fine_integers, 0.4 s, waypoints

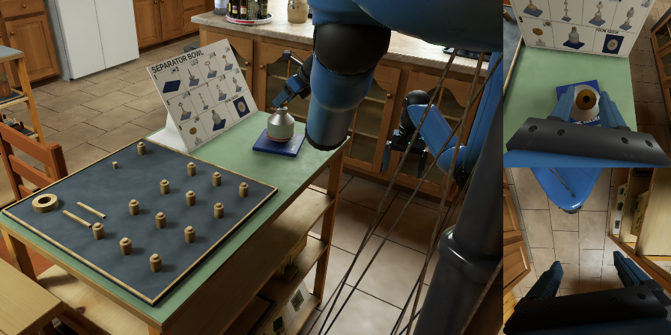R 361 -302 879, -2 1 -100, 75 66 -1, 94. L 664 -34 1043, 58 25 -77, 41 -91 0, 46. Base. Camera -429 647 1579, 75 -40 -53, -45 -89 2
36053,-30217,87875,-12810,-28445,21,9400,66410,-3407,104315,-27731,-5890,-9976,4584,0,0,0

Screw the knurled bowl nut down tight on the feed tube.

36041,-30210,87895,-12811,-28447,23,9400,66422,-3426,104096,-30024,-6391,-3772,4584,2,-9,4
